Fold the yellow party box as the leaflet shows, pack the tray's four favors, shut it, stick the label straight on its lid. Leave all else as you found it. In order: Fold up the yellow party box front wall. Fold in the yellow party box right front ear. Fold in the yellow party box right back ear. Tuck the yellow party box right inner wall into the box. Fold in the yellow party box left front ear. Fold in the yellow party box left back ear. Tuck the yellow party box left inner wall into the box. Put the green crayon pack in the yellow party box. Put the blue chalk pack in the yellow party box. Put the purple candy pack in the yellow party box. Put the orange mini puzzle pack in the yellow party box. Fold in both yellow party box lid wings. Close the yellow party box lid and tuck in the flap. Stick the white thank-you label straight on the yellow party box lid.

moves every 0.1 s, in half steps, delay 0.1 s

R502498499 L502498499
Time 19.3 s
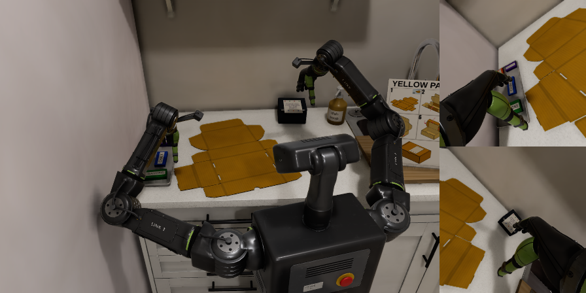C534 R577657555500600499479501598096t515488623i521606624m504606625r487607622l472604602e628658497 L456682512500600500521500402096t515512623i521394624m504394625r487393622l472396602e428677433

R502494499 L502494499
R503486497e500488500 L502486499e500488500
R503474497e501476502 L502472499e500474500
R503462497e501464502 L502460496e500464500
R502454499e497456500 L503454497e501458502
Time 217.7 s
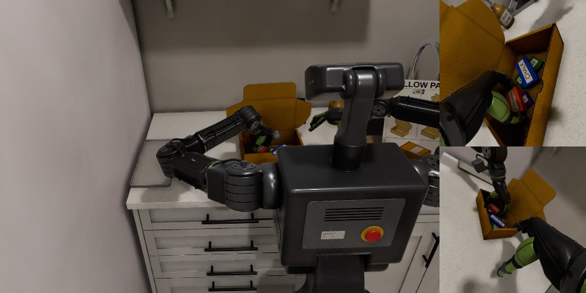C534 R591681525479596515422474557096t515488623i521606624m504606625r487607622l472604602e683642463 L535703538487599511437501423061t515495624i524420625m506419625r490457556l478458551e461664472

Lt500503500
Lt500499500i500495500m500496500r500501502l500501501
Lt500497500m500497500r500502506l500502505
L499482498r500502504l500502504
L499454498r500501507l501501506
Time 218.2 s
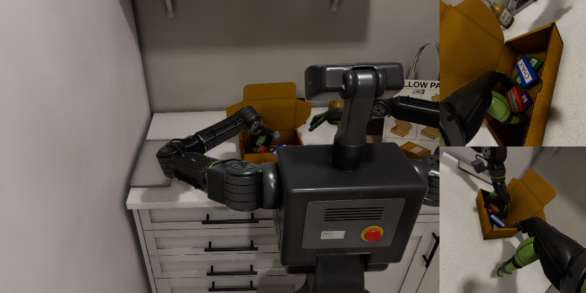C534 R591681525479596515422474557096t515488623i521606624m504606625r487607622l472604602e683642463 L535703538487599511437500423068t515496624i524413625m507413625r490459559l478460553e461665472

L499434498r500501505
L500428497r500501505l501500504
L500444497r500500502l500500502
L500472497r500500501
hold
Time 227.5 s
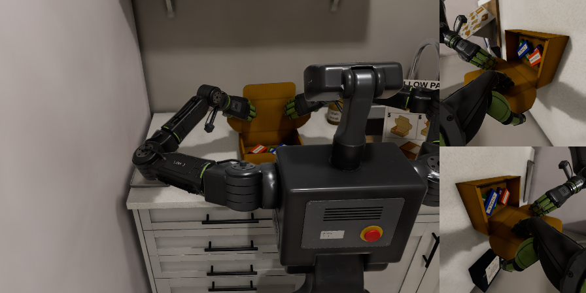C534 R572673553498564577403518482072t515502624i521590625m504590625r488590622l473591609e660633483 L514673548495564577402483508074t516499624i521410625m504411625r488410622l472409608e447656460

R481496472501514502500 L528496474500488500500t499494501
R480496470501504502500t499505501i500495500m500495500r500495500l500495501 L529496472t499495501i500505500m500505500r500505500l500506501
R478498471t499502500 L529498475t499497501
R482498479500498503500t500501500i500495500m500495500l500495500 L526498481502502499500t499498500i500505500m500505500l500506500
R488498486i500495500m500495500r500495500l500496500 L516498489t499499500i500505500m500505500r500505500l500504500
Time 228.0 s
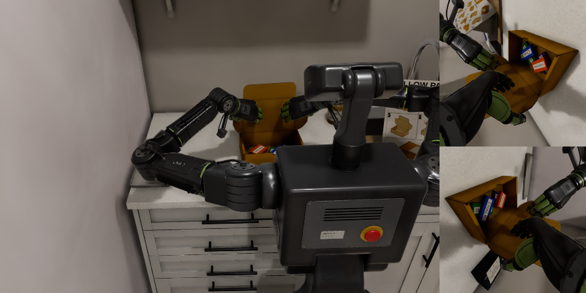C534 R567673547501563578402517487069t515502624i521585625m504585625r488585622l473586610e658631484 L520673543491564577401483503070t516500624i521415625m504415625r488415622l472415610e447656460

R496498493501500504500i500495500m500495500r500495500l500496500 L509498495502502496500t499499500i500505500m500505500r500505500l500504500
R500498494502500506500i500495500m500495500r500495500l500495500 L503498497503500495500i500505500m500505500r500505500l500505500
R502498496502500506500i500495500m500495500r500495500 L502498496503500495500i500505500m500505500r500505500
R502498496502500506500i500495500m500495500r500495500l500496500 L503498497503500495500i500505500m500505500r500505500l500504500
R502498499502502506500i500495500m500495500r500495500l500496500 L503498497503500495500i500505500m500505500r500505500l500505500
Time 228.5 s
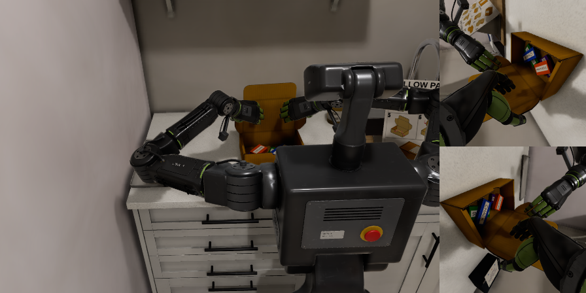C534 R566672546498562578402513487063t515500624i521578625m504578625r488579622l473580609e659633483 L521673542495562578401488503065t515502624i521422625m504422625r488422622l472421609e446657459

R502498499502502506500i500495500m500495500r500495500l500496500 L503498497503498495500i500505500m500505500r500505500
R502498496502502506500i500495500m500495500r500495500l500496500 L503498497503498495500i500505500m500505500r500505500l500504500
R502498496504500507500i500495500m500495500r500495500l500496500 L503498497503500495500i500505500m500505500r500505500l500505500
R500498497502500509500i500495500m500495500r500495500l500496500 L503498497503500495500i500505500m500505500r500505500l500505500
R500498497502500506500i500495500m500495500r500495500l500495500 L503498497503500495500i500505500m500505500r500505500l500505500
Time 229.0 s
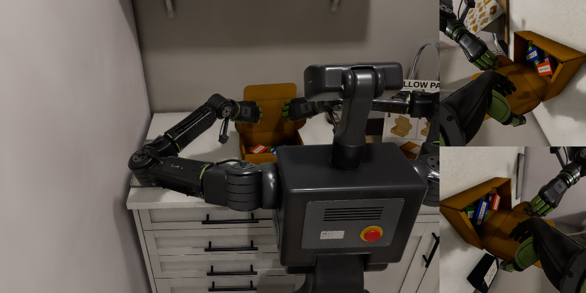C534 R566672545495560580401507488055t514500624i521570625m504570625r488571622l473574609e661635483 L521673542497560580400493502058t515502624i521430625m504430625r488429622l472428609e445658457

R500498497502502506500i500495500m500495500r500495500l500495500 L503498497502500496500i500505500m500505500r500505500l500505500
R500498497502502506500i500495500m500495500r500495500l500495500 L503498497502500496500i500505500m500505500r500505500l500505500
R500498497502500506500i500495500m500495500r500495500l500495500 L503498497502498493500i500505500m500505500r500505500l500505500
R500498497502500506500i500495500m500495500r500495500l500495500 L503498497502498493500i500505500m500505500r500506500l500506500
R503498497502502506500i500495500m500495500r500495500l500495500 L503498497503500495500i500505500m500505500r500506500l500506500
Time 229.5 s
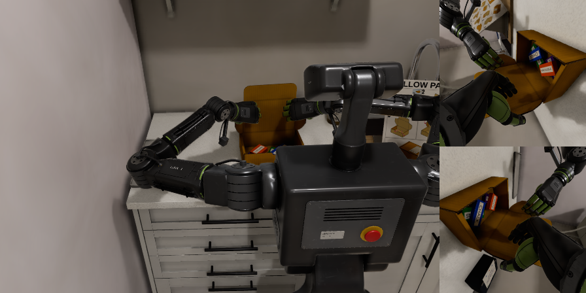C534 R565672545493558581401502489047t514500624i521563625m504563625r488563622l472566609e662638482 L522673541500559581400498501050t514502624i521437625m504437625r488437622l472436609e444659455

Ri500495500m500495500r500495500l500494500 Li500505500m500505500r500506500l501506500
R502500499500500503500i500495500m500495500r500495500l500494500 Li500505500m500505500r500506500l501506500
Ri500494500m500495500r500494500l500494500 Li500506500m500505500r500506500l500506500
Ri500494500m500495500r500494500l500494500 Li500506500m500505500r500506500l500505500
Ri500494500m500495500r500495500l500495500 Li500506500m500505500
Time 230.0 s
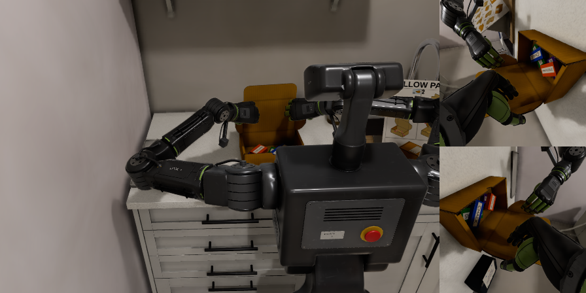C534 R565672545492558581401500490039t514501624i521555626m504555625r488555622l472557609e663640482 L522672541501558582400500501042t514501624i521445626m504445626r488446622l472445609e444659454

Rt501507500i500499499m500500499r500495500l500495500 Lt501493501i500502499m500500499r500503500l500502500
Rt501513501i500497498m500500499 Lt501486501i500503497m500500498
Rt502518500i499495497m500499498 Lt502480501i500506496m500501498
Rt502519499i499494497 Lt502481500i500504496
Rt502518498i499494498m500495499r500499500l501499500 Lt502478497i499507498m500511499r500503500l500503500
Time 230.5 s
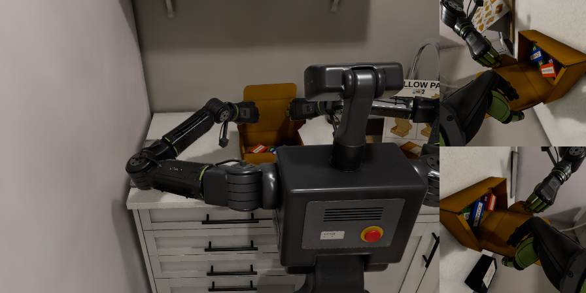C534 R565672545492558581401500490023t514512625i521548624m504552624r488549622l472552610e663640482 L522672541501558582400500501025t514490625i521453623m504448624r488450622l472448609e444659454

Rt501518497i499491497m500490499r500498500l501497500 Lt501482497i499508498
Lt501485497
Rt501511498i500494499 L503498497t501489498
Rt501510498 Lt501491498
Rt501511498 Li500503499
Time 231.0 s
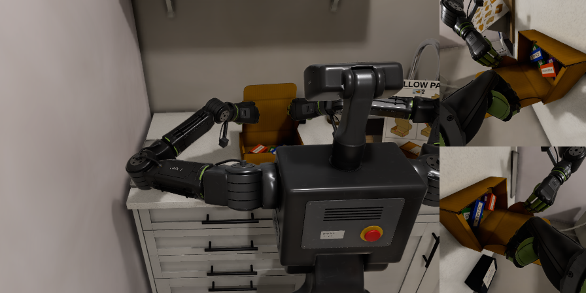C534 R565672545492558581401500490000t515526623i520541622m504542623r488547622l473549610e663640482 L522673542501558582400500501000t516474623i520459621m504458623r488453622l472451609e444659454

Rt501512497 Lt500491498
hold
Ri499495498 Lt501491498
R500498497t501511498 L503498497t501490498
R496500493 L508500493
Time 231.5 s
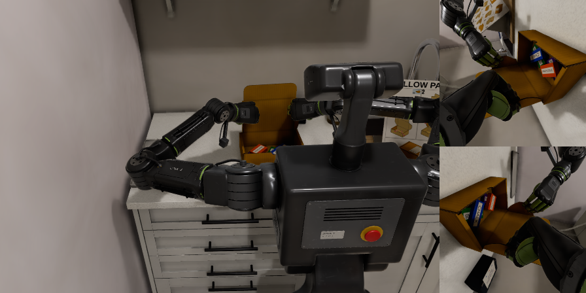C534 R565672545491558581401500490000t515528623i519542622m504542623r488547622l473549609e663640482 L522673541501558582400500501000t516473623i521459622m504458623r488453622l472451609e444659454

R494502490 L512502490i499504498
R492504488t501512497 L514504488
R494504487 L514504488
R495502491
hold
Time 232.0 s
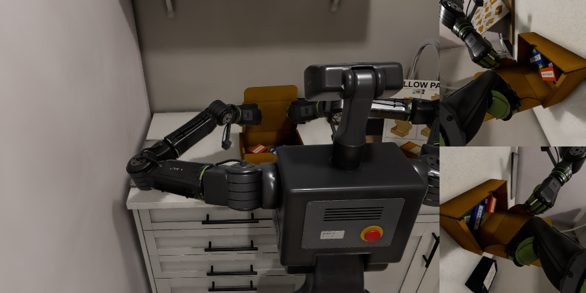C534 R564673543492557581401500490000t515527624i519541622m504542623r488547622l473549609e662641482 L524674539501558582400500501000t516473623i520458622m504458623r488453622l472451609e444660454

hold
R500500494503502500500 L503502495502498499500
R500512484510506499500 L504512486510494499500i499506497
R501522473518512500500 L502522477520490502500
R500528469525518502500 L502528475525488502500
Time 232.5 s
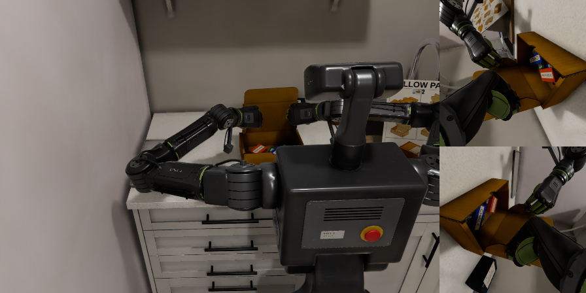C534 R564675541494553584400501493000t515527623i519541622m504542623r488547622l473549609e662644482 L524675538498553585400500498000t516473623i520459622m504458623r488453622l472451609e444661453

R498530470528518502500 L503532476527488503500
R499532472528518502500 L502534480527490503500
R502534475528516499500e484568493 L498536483529492504500
R503538476528510499500t502511497e490562488 L496538483529496504500t502491498
R506538476526506499500 L494538484527500503500
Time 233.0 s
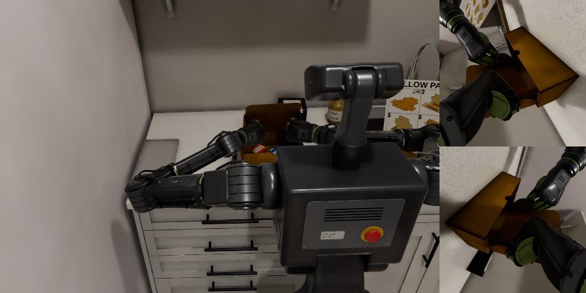C534 R565683534508528596400500509000t514528623i519541622m504542623r488547622l473549609e660665480 L524684532489528595401500489000t515473623i520459622m504458623r488453622l472451609e443674441

R506524482517504498500 L497526490517502501500
hold
L502502499501500502500
hold
Rt501508498i501496498
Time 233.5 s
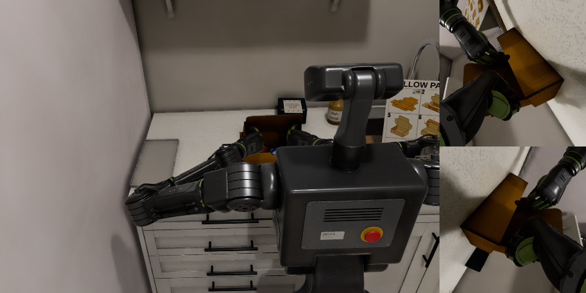C534 R565686533510520597401500510000t514528623i519541622m504542623r488547622l473549609e659670478 L523687531490521597401500490000t515473623i520459622m504458623r488453622l472451609e443678437

R503498497498498501500t500503499i500499499 Li499506497
R507498496t500499500i500501500m500501500r500501500l500501500
R510498497500498500500t500497500i499503501m500504500r500504500l500504500
R510496497500498500500t500495500i499505501m499506501r500506500l499505500
R510496497t501490501i498518503m499520503r500519500l499519500 Lt503490498
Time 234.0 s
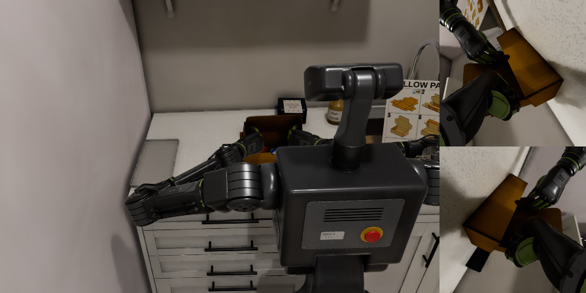C534 R566686532508521597400500508005t514525623i518544623m504545623r488551622l473551609e662670477 L523687531490521597401500490000t515473623i521459622m504458623r488453622l472451609e443678437

R511496498498498501500t501494501i500518503m500517502r500516500l500515500
R511498498t501500501i501516502l500511500 Li498506497
R511496498499498498500t500507500i502510500m501509500r500505500l501506500
R510496497499498498500t500508500i503506500l500504500
R510496494497496500500t500505500
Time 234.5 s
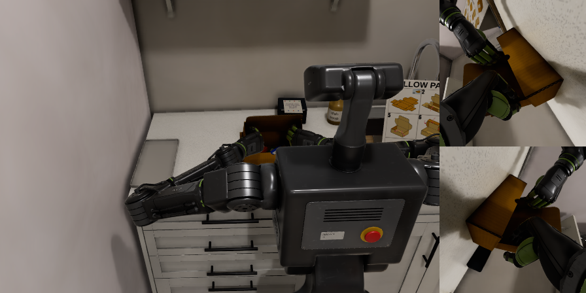C534 R568686532507522597400500507027t515523624i519564625m504565625r488567622l472568610e664669476 L523687531490521597401500490000t515473623i521460622m504458623r488453622l472451609e443678437

R507494478491496502500
R506490461484496500500 Li498506497
R507488452482496500500i500501500 Lt504490498
R508490451480496501500
R508490451480496501500e514470498
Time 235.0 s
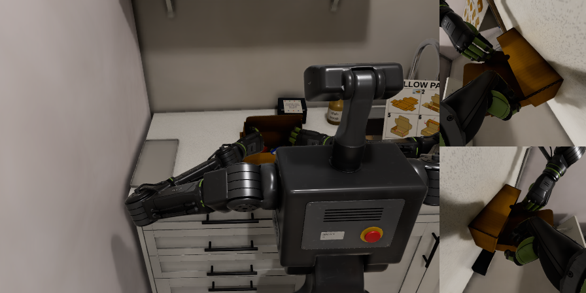C534 R570684524503533594400500503026t515526624i521567625m504567625r488568622l472570610e667665475 L523687531490521597401500490000t516473623i520460622m504458623r488453622l472451609e443678437

R506490455482496500500 Li499505497
R504494471487496500500
L500500500
Lt504488497i498505498
hold
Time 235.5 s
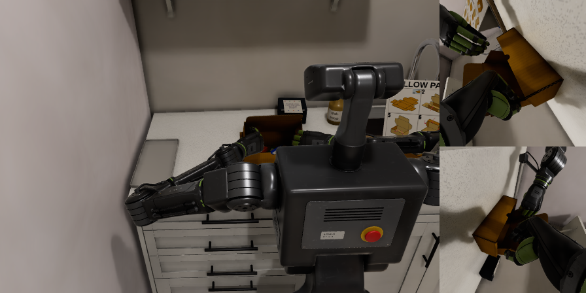C534 R571684516500544590400500500026t515526624i521567625m504567625r488568622l472570610e670660474 L523687531490521597401500490000t516474624i521461621m504458623r488453622l472451609e443678437

R504496499499500498500
R524494500490494498500 Lt504490497i499505497
R547490502483486499500
R557488502480482498500
R558488500477482498500 Li498507497
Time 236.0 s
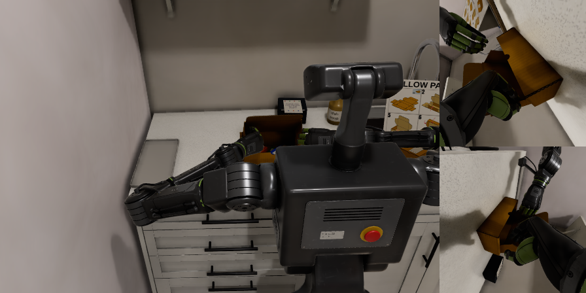C534 R576683516495551586400501494026t515526624i521567625m504567625r488568622l472570610e676654470 L523687531490521597401500490000t516473623i522460622m504458623r488453622l472451609e443678437

R557490502476482497500 Lt503490498
R552486503476486500500t500494500i500506500m500506500r500506500l500506500
R531472505480502507500t500482500i500518500m500517500r500518500l500518500 Li499505497
R508462506484518511500t500471500i500529500m500527501r500528500l499523498
R497458505485524513500t500472500i500527500m500524501r500526500l500521495
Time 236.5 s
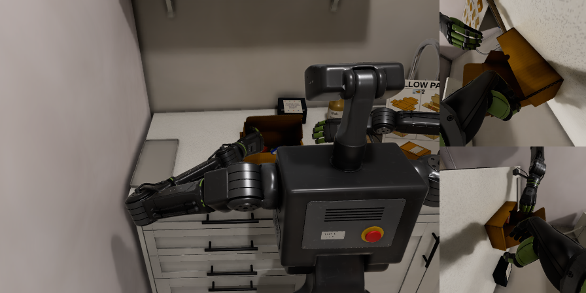C534 R588678517487566574401496486047t515516625i521578626m504578625r488579622l472582610e687640458 L523687531490521597401500490000t516474623i521460622m504458623r488453622l472451609e443678437

R495458504485526513500m500519500r500518499l501513495 Lt504490498i498507497
R497458503486526515500t500492499i500507499l501509496e494484508
R498458504486526515500l501503499
R498456507486524515500l500502499 Li499506497
R498456507485524513500r500501500
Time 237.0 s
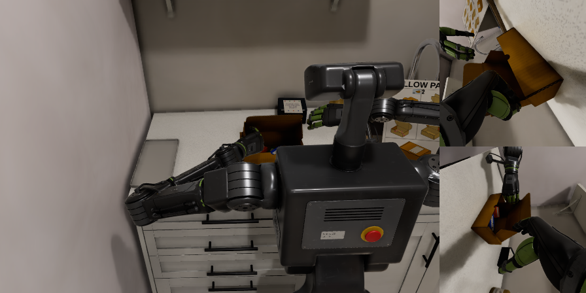C534 R587668519495575566402483511094t515492624i521601625m504601626r487602622l473600604e685636461 L523687531490521597401500490000t516473623i520460622m504458623r488453622l472451609e443678437

R498456507486526512500
R500458506488526513500
R500458506486526515500
R500458506486526515500
R498456507486526515500
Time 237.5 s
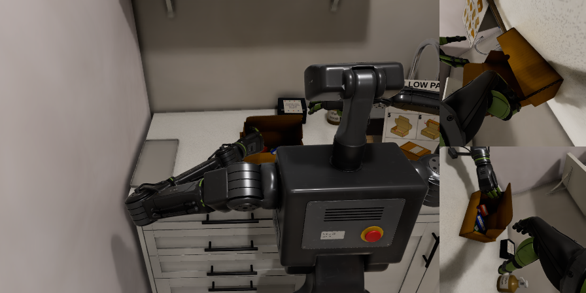C534 R587657520499583556410474536094t515492624i521602625m504602626r487602622l473599605e682632464 L523687531490521597401500490000t516474623i521460622m504458623r488453622l472451609e443678437

R494458505486524515500
R470468502485526513500
R446482499485528513500e442466547
R431486496486528515500
R430486495485528516500
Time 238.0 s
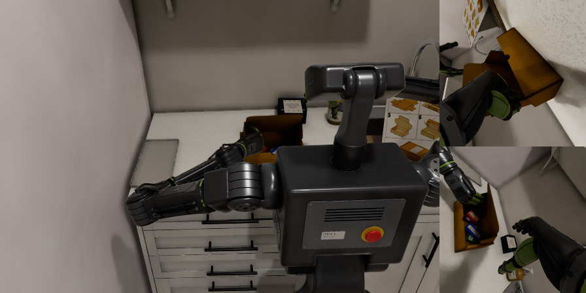C534 R577649521500590543428470563094t515492624i521602625m504602626r487602622l473599605e669624474 L523687531490521597401500490000t516474623i521460622m504458623r488453622l472451609e443678437

R431486496485528516500
R434488496485528516500 Li498506497
R434488496485528516500
R432490495486528515500
R431508490488524513500e421484525 Li498506497
